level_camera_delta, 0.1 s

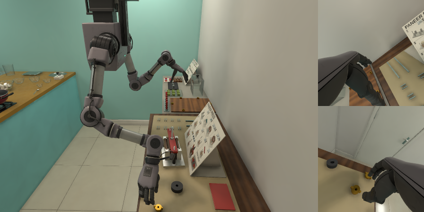R -21 693 595, 7 100 -2, -31 0 -95, 47, tips 15 16 125, 23 77 125, 5 78 126, -11 40 66, -27 38 59. L 157 452 1470, 0 100 0, -100 0 4, 96, tips 15 12 123, 26 -105 124, 5 -106 125, -16 -106 122, -40 -102 103. Base. Camera 788, 0 41 91, 100 0 0

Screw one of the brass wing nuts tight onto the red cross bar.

R487517456502526506501t500500500r500500500l500500500 L500500500500500500500t500500500 B500500500
